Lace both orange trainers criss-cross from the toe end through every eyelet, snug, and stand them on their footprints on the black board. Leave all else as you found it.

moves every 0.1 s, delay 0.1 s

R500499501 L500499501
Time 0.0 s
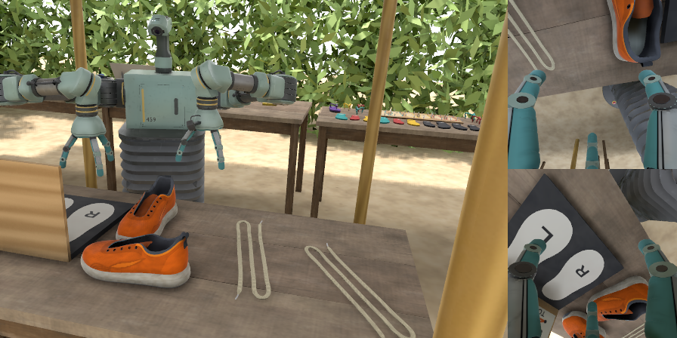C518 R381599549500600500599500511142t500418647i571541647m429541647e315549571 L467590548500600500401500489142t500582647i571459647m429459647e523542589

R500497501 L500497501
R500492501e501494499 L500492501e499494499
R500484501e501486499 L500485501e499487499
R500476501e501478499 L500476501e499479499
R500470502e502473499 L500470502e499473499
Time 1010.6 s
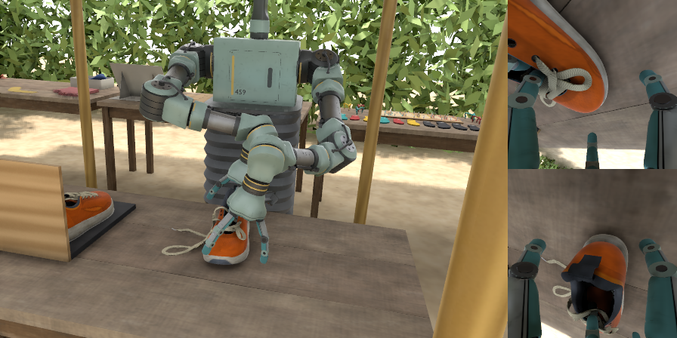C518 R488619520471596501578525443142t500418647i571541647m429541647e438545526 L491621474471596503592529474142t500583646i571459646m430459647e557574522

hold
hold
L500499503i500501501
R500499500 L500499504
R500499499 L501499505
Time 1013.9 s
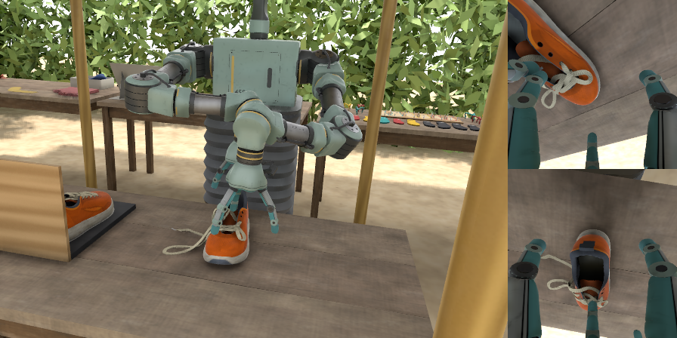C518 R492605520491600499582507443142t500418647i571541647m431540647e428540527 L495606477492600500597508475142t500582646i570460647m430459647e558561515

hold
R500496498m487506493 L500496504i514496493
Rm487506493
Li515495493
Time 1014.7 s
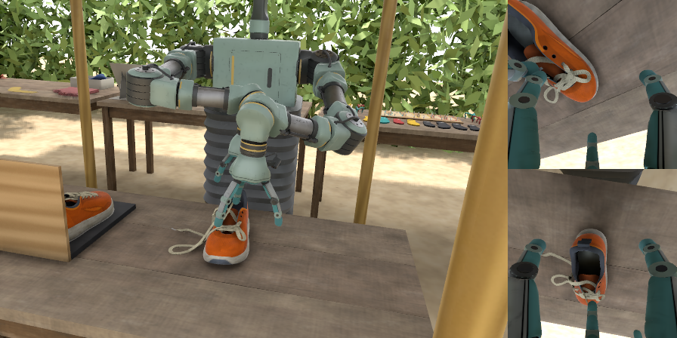C518 R494601520491600499582507443142t500418647i571541647m430540647e430536526 L497601476492600500597508475142t500583646i570459647m430459647e560558514

R516487491m485508492e516496497 L517487497
R519487494 L519487500501501500500
R522487496499500499500 L523487501
R524487497499499498500m486508492 L526487504501500499500i517496491
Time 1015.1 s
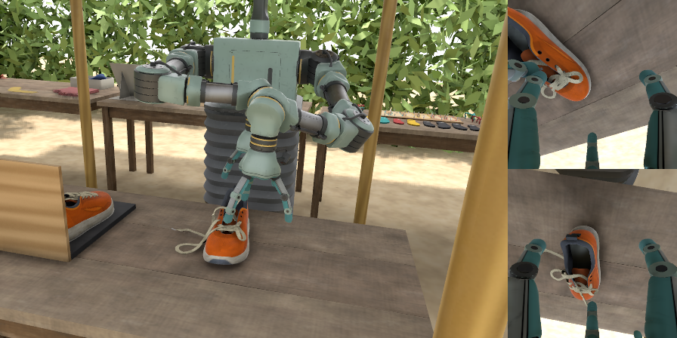C518 R500597518491600499582507443142t500418647i571541647m429540647e435534525 L503598474492600500597508476142t500583646i569459647m430459647e563556514

R525488498 L527488504
R526488498 L527488504501500499500
R526488498499499499500 L528488504501500499500i518495491
R529488498499499498500 L531487504501500498500i518495491
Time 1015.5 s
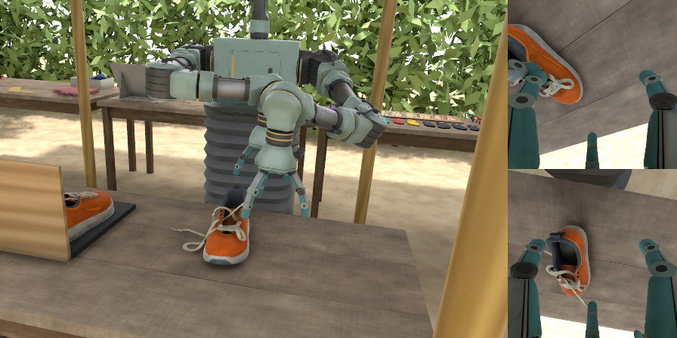C518 R509594518493600499583505444142t500418647i571541647m429541647e442531524 L513594474493600500597507477142t500583646i569459647m430459647e571553514

R533487499499498497500e528500500 L535487505501499498500e525492504
R535487498m485508491e531500501 L538486505500499498500i519495491
R537487498499498497500 L539486505501499498500
R537487498 L539486505501500498500
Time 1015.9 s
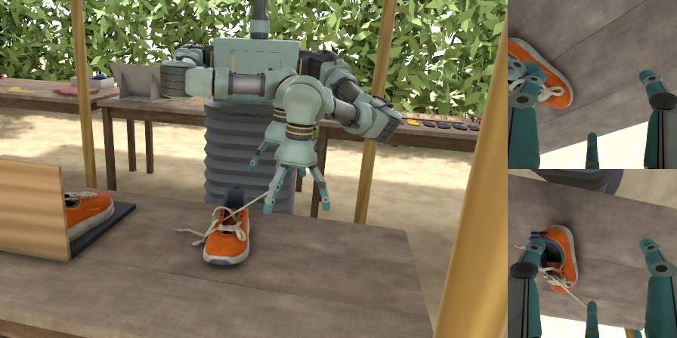C518 R520590517495600499584503446142t500418647i571541647m430540647e452529523 L525590474496600499598504479142t500583646i570459647m430459647e581550515

R535489498499498497500m485509491 L538488504501500497500i518495490
R529503498m485510491 L531502505501500498500
R521518498499498498500m484510491 L524518505501500498500
R516531498499499498500 L518531505501500499500
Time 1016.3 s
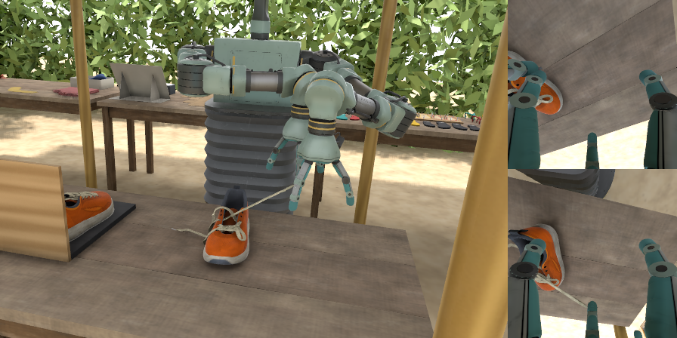C518 R532589517498600499585501447142t500418647i571541647m430540647e462528524 L538589474499600499598501481142t500583646i571459647m430459647e590547517

R513535497499499498500e512537506 L514535504501500499500e503530512
R509539497m484509490 L510538504
R504541498 L505541504i519494489
R501543498 L501543504
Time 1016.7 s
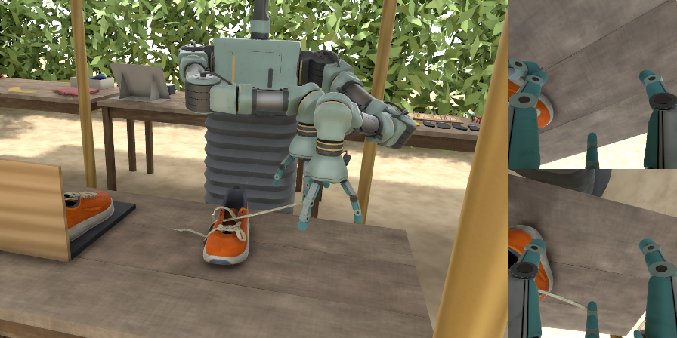C518 R537601517500600499586499448142t500418647i571541647m429541647e467539526 L543601474500600499598500482142t500583646i570460647m430459647e593555521

R500544498m484510490 L500543504i520494489
R499544498 L499544504
R499544498 L499543504
R499542497 L499543504e487530512
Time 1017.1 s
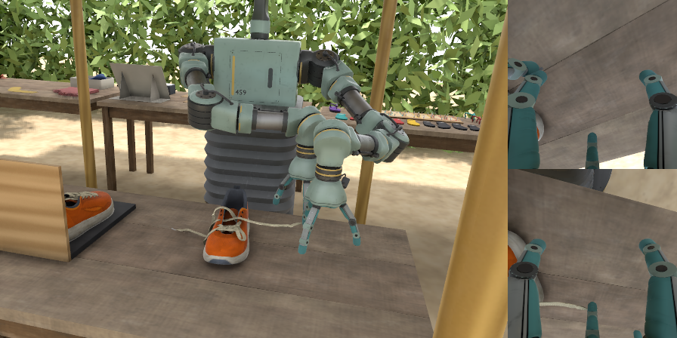C518 R538616517500600499586499449142t500418647i571541647m429541647e468550528 L544616474500600499598500482142t500583646i570460647m430459647e591565525

R499539498 L499539503i520493489
R498527504m485509491 L498527498
R497513510 L498513491
R497502516m487508491 L498502485
